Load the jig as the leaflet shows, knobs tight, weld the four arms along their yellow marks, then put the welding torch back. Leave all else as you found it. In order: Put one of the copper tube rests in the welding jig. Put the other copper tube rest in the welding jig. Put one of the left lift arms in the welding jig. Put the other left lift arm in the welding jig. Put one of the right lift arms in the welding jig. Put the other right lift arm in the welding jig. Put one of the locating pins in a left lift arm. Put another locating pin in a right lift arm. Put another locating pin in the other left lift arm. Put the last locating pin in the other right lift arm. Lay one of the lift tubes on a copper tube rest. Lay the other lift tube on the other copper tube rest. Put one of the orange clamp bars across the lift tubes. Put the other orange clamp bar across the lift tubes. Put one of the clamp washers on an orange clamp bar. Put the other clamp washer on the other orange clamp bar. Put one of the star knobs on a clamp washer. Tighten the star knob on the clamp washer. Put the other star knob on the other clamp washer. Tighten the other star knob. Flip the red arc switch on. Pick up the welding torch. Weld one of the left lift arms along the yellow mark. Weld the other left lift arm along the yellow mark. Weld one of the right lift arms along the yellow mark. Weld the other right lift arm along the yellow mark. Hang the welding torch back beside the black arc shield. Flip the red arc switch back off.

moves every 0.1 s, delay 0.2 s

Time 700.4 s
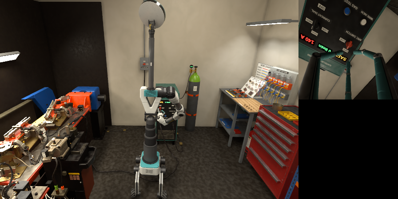C521 R541770831503500600400500503040t500473699i523513700m477513699e596718713

done
